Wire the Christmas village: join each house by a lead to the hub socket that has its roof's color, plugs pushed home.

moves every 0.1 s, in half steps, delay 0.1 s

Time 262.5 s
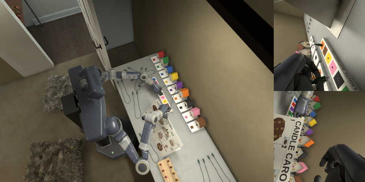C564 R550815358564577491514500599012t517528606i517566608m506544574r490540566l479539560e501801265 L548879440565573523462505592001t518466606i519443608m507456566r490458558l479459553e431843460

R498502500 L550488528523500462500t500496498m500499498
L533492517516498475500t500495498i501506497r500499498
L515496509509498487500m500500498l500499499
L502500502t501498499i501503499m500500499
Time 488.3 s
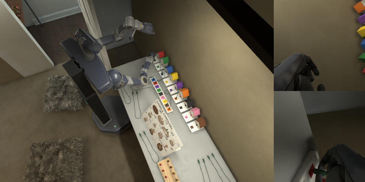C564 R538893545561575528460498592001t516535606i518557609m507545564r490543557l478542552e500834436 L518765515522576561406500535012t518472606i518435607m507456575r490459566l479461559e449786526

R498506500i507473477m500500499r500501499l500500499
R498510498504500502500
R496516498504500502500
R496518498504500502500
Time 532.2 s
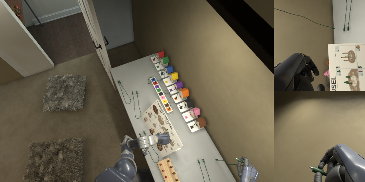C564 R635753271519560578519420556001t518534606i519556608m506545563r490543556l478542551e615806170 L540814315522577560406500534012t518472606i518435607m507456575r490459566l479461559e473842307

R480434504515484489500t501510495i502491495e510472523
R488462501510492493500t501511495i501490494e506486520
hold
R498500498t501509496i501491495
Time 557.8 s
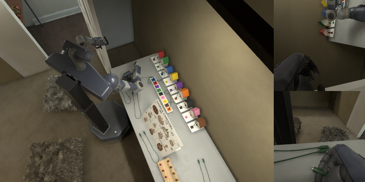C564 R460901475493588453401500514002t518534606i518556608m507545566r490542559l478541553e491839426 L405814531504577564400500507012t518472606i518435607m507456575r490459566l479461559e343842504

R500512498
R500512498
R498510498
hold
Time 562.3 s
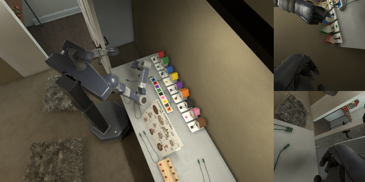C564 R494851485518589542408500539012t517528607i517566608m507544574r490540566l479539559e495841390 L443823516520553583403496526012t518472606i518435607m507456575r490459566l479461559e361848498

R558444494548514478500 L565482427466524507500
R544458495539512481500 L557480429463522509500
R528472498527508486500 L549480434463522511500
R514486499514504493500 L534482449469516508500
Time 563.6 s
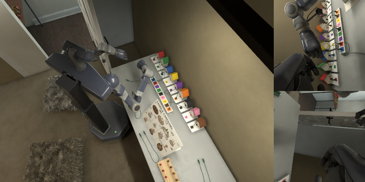C564 R508837485537564567413500549012t517528607i517566608m507544574r490540566l479539559e485847385 L462817493528582550413500549012t518472606i518435607m507456575r490459566l479461559e386834508

hold
hold
hold
B500500498
B499501493
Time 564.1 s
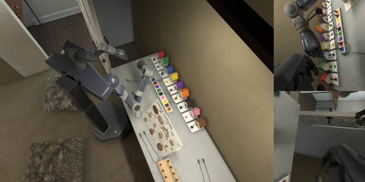C564 R507838485537564567413500549012t517528607i517566608m507544574r490540566l479539559e485847385 L462817493528582550413500549012t518472606i518435607m507456575r490459566l479461559e386834508

B498501484
R496500498 B496502475
B495503467
B494504460
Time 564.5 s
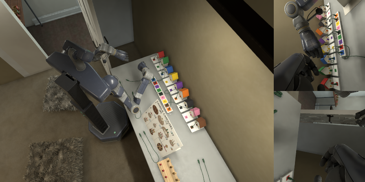C564 R511837476542564564416500555012t517528607i517566608m507544574r490540566l479539559e481847378 L466817487532582548416500555012t518472606i518435607m507456575r490459566l479461559e391834508

B494504453
B493504446
B492505440
B491506434
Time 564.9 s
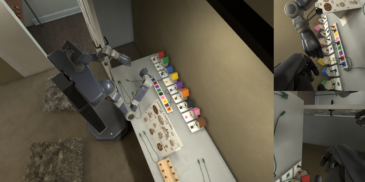C564 R516838455552564556426500568012t517528607i517566608m507544574r490540566l479539559e471847363 L473817473539582542426500568012t518472606i518435607m507456575r490459566l479461559e403834505

B490506430
B490506426
B490507423
B489508420
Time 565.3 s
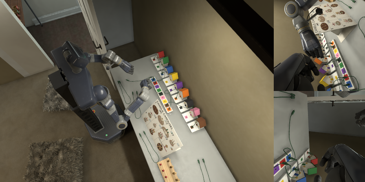C564 R517837424563564544443500582012t517528607i517566608m507544574r490540566l479539559e453847344 L479817451547582532443500582012t518472606i518435607m507456575r490459566l479461559e419834499

B489508419
B489507419
B489507419
B489507420
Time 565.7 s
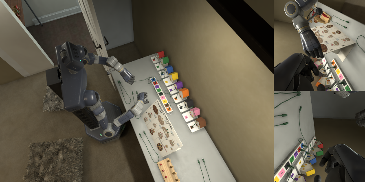C564 R510837391572564527466500594012t517528607i517566608m507544574r490540566l479539559e428847330 L481817427554582520465500594012t518472606i518435607m507456575r490459566l479461559e433834488

B490507422
B490507425
B490506429
B491506434
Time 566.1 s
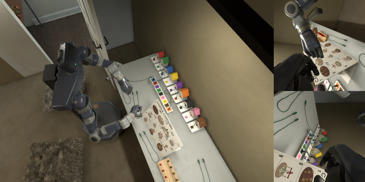C564 R497837363576564509488500599012t517528607i517566608m507544574r490540566l479539559e403847322 L476817404557582507488500599012t518472606i518435607m507456575r490459566l479461559e445834475

B492505439
B493505445
B493504451
B494504458
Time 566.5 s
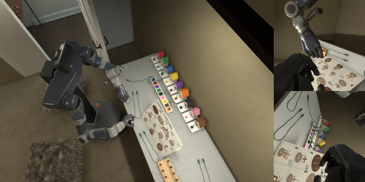C564 R483837344576564496505500600012t517528607i517566608m507544574r490540566l479539559e384847320 L470817388557582497505500600012t518472606i518435607m507456575r490459566l479461559e451834463

B495503466
B497502475
B498501483
B499501491
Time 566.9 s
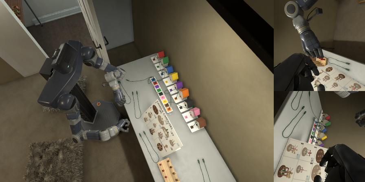C564 R475837336576564490514500599012t517528607i517566608m507544574r490540566l479539559e374847320 L466817381557582492513500599012t518472606i518435607m507456575r490459566l479461559e453834457

hold
hold
hold
hold
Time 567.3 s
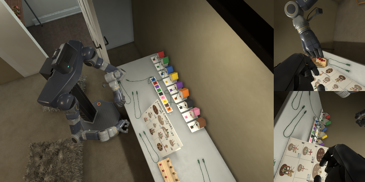C564 R475837336576564489514500599012t517528607i517566608m507544574r490540566l479539559e374847320 L466817381557582492514500599012t518472606i518435607m507456575r490459566l479461559e453834457

hold
Le513486507
Le528468524
Le539454537
Le539448541
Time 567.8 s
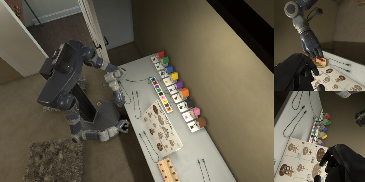C564 R475837336576564489514500599012t517528607i517566608m507544574r490540566l479539559e374847320 L466817381557582492514500599012t518472606i518435607m507456575r490459566l479461559e458829462

Le537442541
Le533442538
hold
hold
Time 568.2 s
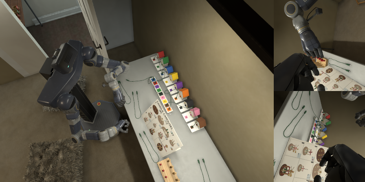C564 R475837336576564489514500599012t517528607i517566608m507544574r490540566l479539559e374847320 L466817381557582492514500599012t518472606i518435607m507456575r490459566l479461559e463820469

hold
L496504506
L488520525500504496500e488514529
L479540546498508494500e468536559
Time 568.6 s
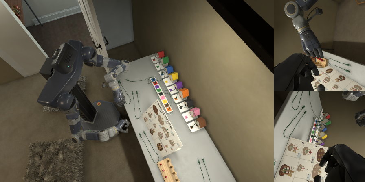C564 R475837336576564490514500599012t517528607i517566608m507544574r490540566l479539559e374847320 L465818382557582492514500599012t518472606i518435607m507456575r490459566l479461559e462821472

L473558570498512494500
L473568586500514496500
L475566588500514502500
L482562586503512508500
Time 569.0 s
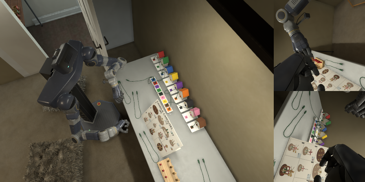C564 R475837336576564490514500599012t517528607i517566608m507544574r490540566l479539559e374847320 L460830397559580485523501597012t518472606i518435607m507456575r490459566l479461559e442837493

L491562587505510514500e384526581
L497562591505510518500e391506573
L503562594508510523500e412494559
L510562600510512529500
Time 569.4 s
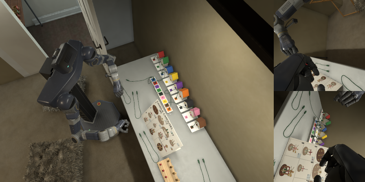C564 R475837336576564490514500599012t517528607i517566608m507544574r490540566l479539559e374847320 L458843416548586483532501595012t518472606i518435607m507456575r490459566l479461559e417841509

L516560601513512533500
L522558601515510537500
L526556598519508541500
L529554594519508543500
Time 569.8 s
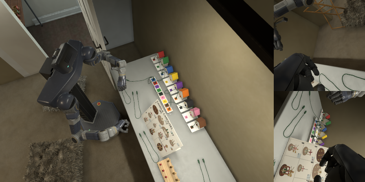C564 R475837336576564489514500599012t517528607i517566608m507544574r490540566l479539559e374847320 L462857438523597488539502592012t518472606i518435607m507456575r490459566l479461559e414835516

L531552590521508542500
L533550586521508544500
L534550584523506544500
L534552580523506542500e576456494
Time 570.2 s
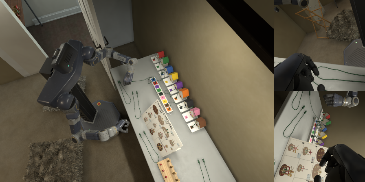C564 R475837336576564489514500599012t517528607i517566608m507544574r490540566l479539559e374847320 L468868457490599503544502590012t518472606i518435607m507456575r490459566l479461559e426827518

L530554574523506540500e580446492
L525552568521504537500e577454480
L516546551516502525500
L502540530509502513500
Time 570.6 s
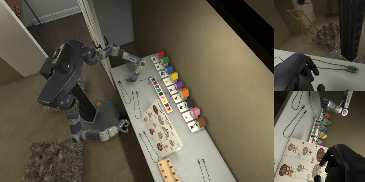C564 R475837336576564489514500599012t517528607i517566608m507544574r490540566l479539559e374847320 L473878473462591519548501588012t518472606i518435607m507456575r490459566l479461559e441819513

L495526514504500506500
hold
hold
hold
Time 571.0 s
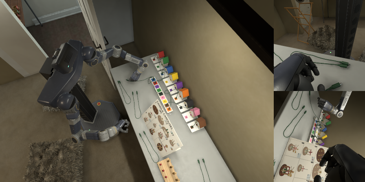C564 R475837336576564489514500599012t517528607i517566608m507544574r490540566l479539559e374847320 L473882476458588522548501588012t518472606i518435607m507456575r490459566l479461559e442820512

hold
hold
L500502498
L500500496
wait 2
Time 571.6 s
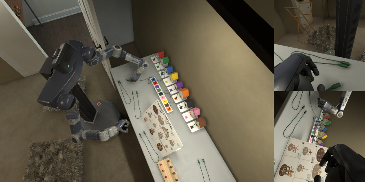C564 R475837336576564489514500599012t517528607i517566608m507544574r490540566l479539559e374847320 L473882476459588522548500588012t518472606i518435607m507456575r490459566l479461559e442820512

hold
L483518507
L467536515
L459554521500502500500
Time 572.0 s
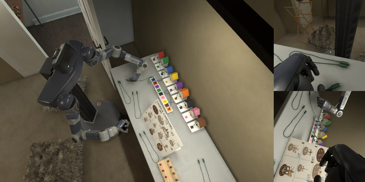C564 R475837336576564489514500599012t517528607i517566608m507544574r490540566l479539559e374847320 L470886477459588522548500588012t518472606i518435607m507456575r490459566l479461559e439822513

L458566521e474518506
L467568517
L479562510
L488550503
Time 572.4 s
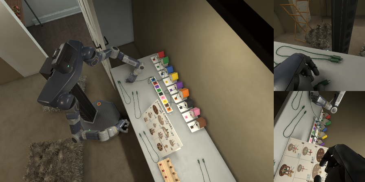C564 R475837336576564489514500599012t517528607i517566608m507544574r490540566l479539559e374847320 L463900481458588522548500588012t518472606i518435607m507456575r490459566l479461559e435827512

L494532500
L498516500
hold
hold
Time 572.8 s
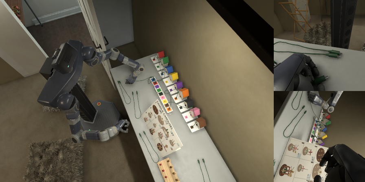C564 R475837336576564489514500599012t517528607i517566608m507544574r490540566l479539559e374847320 L463904481459588523548500587012t518472606i518435607m507456575r490459566l479461559e435829511

hold
Lt499496500i500504500
Lt499495500
Li500504500
L498504500i501504500
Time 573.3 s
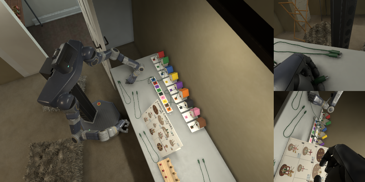C564 R475837336576564489514500599012t517528607i517566608m507544574r490540566l479539559e374847320 L463904481459588523548500587007t518469606i518438607m507456575r490459566l479461559e435829511

Li501504500
L498502500t500498501i501504501
Lt500498501i500504501
Lt500501500i499500500
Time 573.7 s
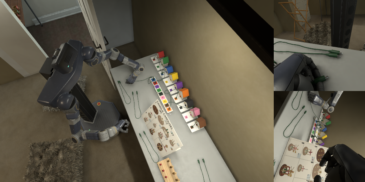C564 R475837336576564489514500599012t517528607i517566608m507544574r490540566l479539559e374847320 L463904481459588523548500587003t518467606i519442608m507456575r490459566l479461559e435829511

L498504500t500498499i500502498m500500498r500500499l500500499
Lt500496497i501504497m500500497r500500497l500500497
Lt500494497i501506497
Lm500500497r500500497
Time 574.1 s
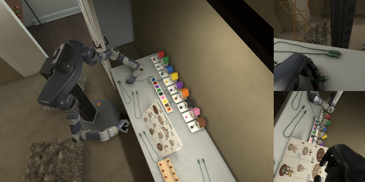C564 R475837336576564489514500599012t517528607i517566608m507544574r490540566l479539559e374847320 L463904481459588523548500587002t518466605i519443607m507456573r490459564l478460558e435829511

Lt500496499i500504499m500500497r500500497l501499498
Lt500498500i500502500m500500497l501499498
Lm500500497r500500497l501499498
L498498500t500496498i501504498m500500497r500499497l500500498
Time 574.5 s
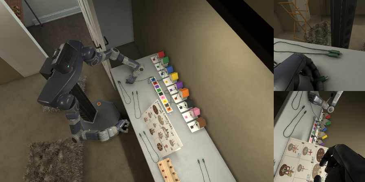C564 R475837336576564489514500599012t517528607i517566608m507544574r490540566l479539559e374847320 L463904481459588523548500587001t518466606i518443608m507456569r490460561l479460555e435829511

L500470500m500500497l500500498
L500436498500500498500t500496498m500500497r500499497l500500498
L500402496500500494500t500498500i500503499m500500497r500499498l500499498e483464541
L502382494499498492500t500498499m500500499r500499499l500499499e490440551
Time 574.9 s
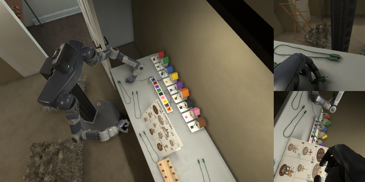C564 R475837336576564489514500599012t517528607i517566608m507544574r490540566l479539559e374847320 L463894481460589522548500587001t517465606i519443608m507456565r490459558l478459553e432825516

L503372490497498492500e500416552
L507372485495496490500t501496498i501504498e504410546
L514374479495494484500m500500499e505408538
L522378470494494480500t501495498i501505497m500499499r500499499e506420526
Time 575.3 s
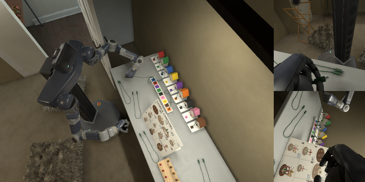C564 R475837336576564489514500599012t517528607i517566608m507544574r490540566l479539559e374847320 L465866478467592520547498588001t517466606i519443608m507456565r490458557l478458552e432807526

L531384462492492477500i501506497l500500499e507440514
L543392453492490473500t501494497i501506496m500499499e516452503
L554406444491488467500i501506497e522462496
L563428435489486461500t500493497i501507497e523470492
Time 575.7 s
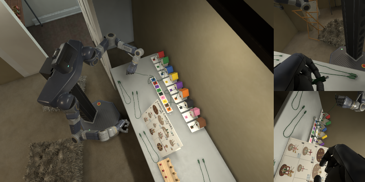C564 R475837336576564489514500599012t517528607i517566608m507544574r490540566l479539559e374847320 L474842469485598514540493591001t518465606i519444607m507455563r490457557l478458551e434796528

L573466430489484457500r500500499e523502486
L579502428489484455500
L583528427489484455500
L585542429489484455500
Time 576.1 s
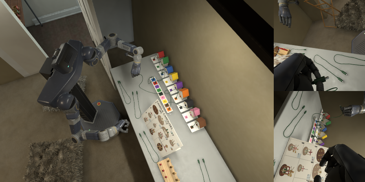C564 R475837336576564489514500599012t517528607i517566608m507544574r490540566l479539559e374847320 L491836453516599505527491596001t517465606i519444608m507455563r490457556l478459551e439800524

L585546431489484455500e518540475
L585546433489484457500e520536472
L589546433489486457500e525540464
L593546433491488459500e531542456
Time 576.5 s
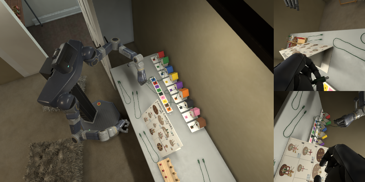C564 R475837336576564489514500599012t517528607i517566608m507544574r490540566l479539559e374847320 L511845437545589501512493599001t517465606i519444608m507455563r490457556l478459551e444808517

L595544437491488459500e530542450
L598542440493490458500e530542444
L594540447493492458500e528540442
L589534453493492458500e524538442
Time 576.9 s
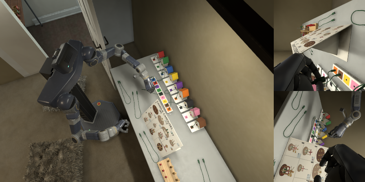C564 R475837336576564489514500599012t517528607i517566608m507544574r490540566l479539559e374847320 L534852423569572500503498600001t517465606i519444608m507455563r490457556l478459551e450817505

L570526467495494466500e516528453
L545520481498496476500e511518465
L521512492499498486500
Lt501494497i501506497
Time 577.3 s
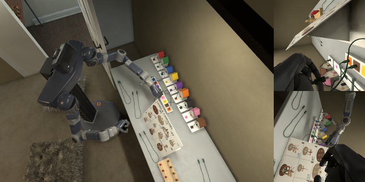C564 R475837336576564489514500599012t517528607i517566608m507544574r490540566l479539559e374847320 L548856416583556500498502600001t517465606i519444608m507455563r490457556l478459551e453822498

L498504502502500498500t501496498i501504498
L498504502t501497499i501503498m500501501r500500501l501500501
Lm500501502r500500502
Lr500501502l501501502
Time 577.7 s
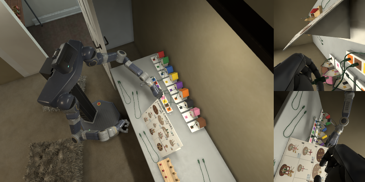C564 R475837336576564489514500599012t517528607i517566608m507544574r490540566l479539559e374847320 L548856417584555501498501600002t518466606i519444608m507455564r490457556l478459551e452822498

Lm500500502
hold
B503500500
B511499500
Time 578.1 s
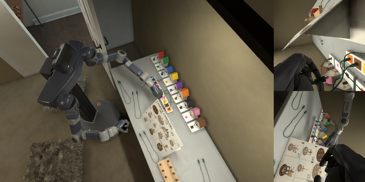C564 R475837336576564489514500599012t517528607i517566608m507544574r490540566l479539559e374847320 L548856417584555501498501600002t518466606i519444608m507455566r490458558l479460553e453822498

B522497500
B532496501
B540495501
B547494501
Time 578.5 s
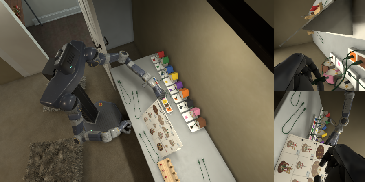C564 R485837332576564489514500599012t517528607i517566608m507544574r490540566l479539559e387847316 L558856413584554501498501600002t518466606i519444608m507455566r490458558l479460553e465822493

B551494501
B552494501
B550494501
B547494501
